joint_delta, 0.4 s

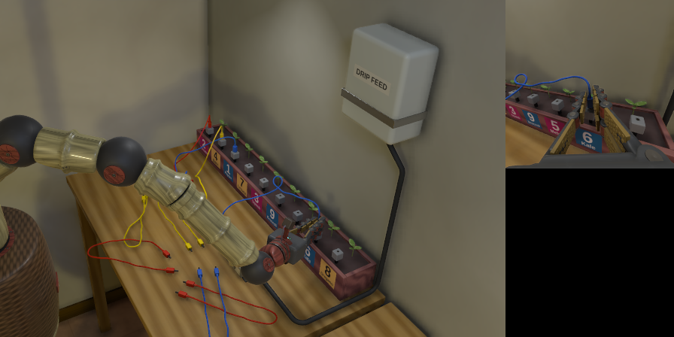R joints 24 54 33 50 109 63 40, 916 -142 159, 82 56 -14, 56 -83 0, 13. Torso joints 261. Base. Camera 344 -1210 1141, 28 78 -56, 95 -31 3

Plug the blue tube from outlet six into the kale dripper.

R500502499499499500501488 B500500500
